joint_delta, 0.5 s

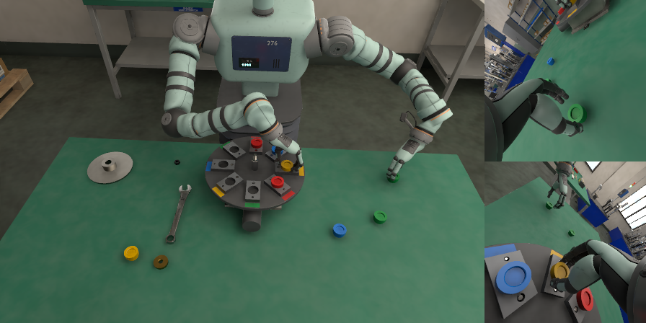R joints 61 16 -45 104 80 -97 37, 426 96 109, 0 0 -100, 35 94 0, 29, tips 13 17 104, 18 58 105, 4 59 105. L joints -12 59 22 110 109 -82 -15, 365 442 43, -1 0 -100, -77 64 0, 51, tips 12 -7 105, 18 -71 106, 4 -71 105. Torso joints 219. Base. Camera 1142 18 822, -71 -6 -70, -7 100 -1

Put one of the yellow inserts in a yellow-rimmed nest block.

R501500500500500500501499t500499500i500501500m500501500 L505481484485482509478491t500496500i500505500m500505500 B500500500
